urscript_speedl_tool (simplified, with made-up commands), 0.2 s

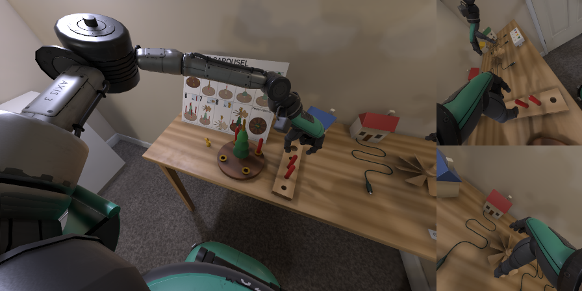R 588 344 238, 0 100 0, 38 0 92, 96, tips 15 -12 123, 21 106 124, 4 107 125, -13 107 122, -28 104 102. L 224 357 272, 6 100 -1, -97 6 22, 25, tips 15 -19 124, 15 -75 125, 6 -43 74, -10 -40 66, -21 -39 59. Base. Head 23 42. Camera 476, -4 76 65, 100 6 0

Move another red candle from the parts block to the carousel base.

right: speedl(in_tool([0.000, 0.000, 0.000, 0.00, 0.00, 0.00]), a=5)
right: rq_move(0)
right: set_thumb([0.000, 0.000, 0.000])
right: set_index([0.000, 0.000, 0.000])
right: set_middle([0.000, 0.000, 0.000])
right: set_ring([0.000, 0.000, 0.000])
right: set_little([0.000, 0.000, 0.000])
left: speedl(in_tool([-0.001, 0.004, 0.092, 0.00, 0.00, 0.00]), a=5)
left: rq_move(208)
left: set_thumb([0.000, -0.007, 0.000])
left: set_index([0.000, 0.006, 0.000])
left: set_middle([0.000, 0.000, 0.000])
left: set_ring([0.000, 0.000, 0.000])
left: set_little([0.000, 0.000, 0.000])
set_base([0.000, 0.000, 0.00])
set_head([0.00, 0.00])
